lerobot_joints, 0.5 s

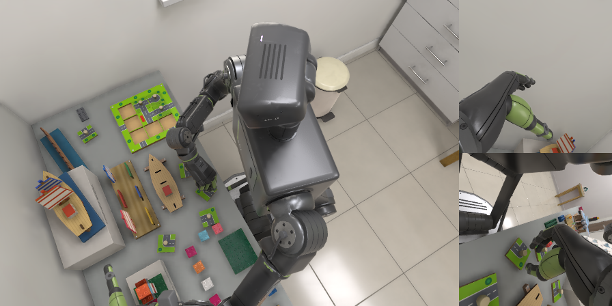R joints 6 33 -38 130 65 -87 -83, 226 -57 65, 23 22 -95, -71 71 -1, 30, tips 15 24 124, 24 69 126, 6 69 125, -10 41 66, -21 39 60. L joints 40 28 13 133 45 -85 75, 486 232 511, 59 -76 -28, -81 -53 -26, 96, tips 15 12 123, 21 -106 124, 4 -106 125, -13 -107 122, -28 -104 102. Torso joints 464. Base. Camera 217 274 1136, -10 -37 -93, -97 25 0
{"right_j1.pos": 6.0, "right_j2.pos": 32.9, "right_j3.pos": -38.2, "right_j4.pos": 129.9, "right_j5.pos": 65.1, "right_j6.pos": -87.0, "right_j7.pos": -83.4, "right_grip.pos": 31, "right_thumb_x.pos": 14.5, "right_thumb_y.pos": 24.4, "right_thumb_z.pos": 124.5, "right_index_x.pos": 24.2, "right_index_y.pos": 68.8, "right_index_z.pos": 125.6, "right_middle_x.pos": 6.2, "right_middle_y.pos": 69.2, "right_middle_z.pos": 125.3, "right_ring_x.pos": -10.0, "right_ring_y.pos": 40.7, "right_ring_z.pos": 65.8, "right_little_x.pos": -21.1, "right_little_y.pos": 39.3, "right_little_z.pos": 59.7, "left_j1.pos": 39.9, "left_j2.pos": 27.5, "left_j3.pos": 12.6, "left_j4.pos": 132.7, "left_j5.pos": 44.6, "left_j6.pos": -84.7, "left_j7.pos": 75.3, "left_grip.pos": 100, "left_thumb_x.pos": 15.0, "left_thumb_y.pos": 12.0, "left_thumb_z.pos": 123.1, "left_index_x.pos": 21.1, "left_index_y.pos": -105.6, "left_index_z.pos": 124.2, "left_middle_x.pos": 4.0, "left_middle_y.pos": -106.2, "left_middle_z.pos": 125.3, "left_ring_x.pos": -12.6, "left_ring_y.pos": -106.9, "left_ring_z.pos": 121.5, "left_little_x.pos": -28.2, "left_little_y.pos": -104.4, "left_little_z.pos": 102.2, "t1.pos": 464.1, "forward.pos": 0.0, "left.pos": 0.0, "turn_left.pos": 0.0}

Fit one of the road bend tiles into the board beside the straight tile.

{"right_j1.pos": 5.4, "right_j2.pos": 31.9, "right_j3.pos": -39.9, "right_j4.pos": 128.3, "right_j5.pos": 63.5, "right_j6.pos": -85.7, "right_j7.pos": -84.5, "right_grip.pos": 31, "right_thumb_x.pos": 14.5, "right_thumb_y.pos": 24.5, "right_thumb_z.pos": 124.4, "right_index_x.pos": 24.2, "right_index_y.pos": 68.7, "right_index_z.pos": 125.6, "right_middle_x.pos": 6.2, "right_middle_y.pos": 69.6, "right_middle_z.pos": 125.0, "right_ring_x.pos": -10.0, "right_ring_y.pos": 40.7, "right_ring_z.pos": 65.3, "right_little_x.pos": -20.7, "right_little_y.pos": 39.4, "right_little_z.pos": 59.7, "left_j1.pos": 39.9, "left_j2.pos": 27.5, "left_j3.pos": 12.6, "left_j4.pos": 132.7, "left_j5.pos": 44.7, "left_j6.pos": -84.7, "left_j7.pos": 75.3, "left_grip.pos": 100, "left_thumb_x.pos": 15.0, "left_thumb_y.pos": 11.9, "left_thumb_z.pos": 123.1, "left_index_x.pos": 21.1, "left_index_y.pos": -105.6, "left_index_z.pos": 124.2, "left_middle_x.pos": 4.0, "left_middle_y.pos": -106.2, "left_middle_z.pos": 125.3, "left_ring_x.pos": -12.6, "left_ring_y.pos": -106.9, "left_ring_z.pos": 121.5, "left_little_x.pos": -28.2, "left_little_y.pos": -104.4, "left_little_z.pos": 102.2, "t1.pos": 464.2, "forward.pos": 0.0, "left.pos": 0.0, "turn_left.pos": 0.0}
